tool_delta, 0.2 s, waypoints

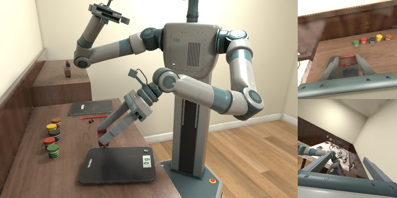R -152 -13 933, 31 7 -95, -89 -32 -32, 128. L -142 336 591, -76 61 -23, -29 0 96, 68. Camera 436, 0 35 94, 100 0 0

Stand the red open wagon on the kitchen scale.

R500500500500500500500 L473461496499500502497
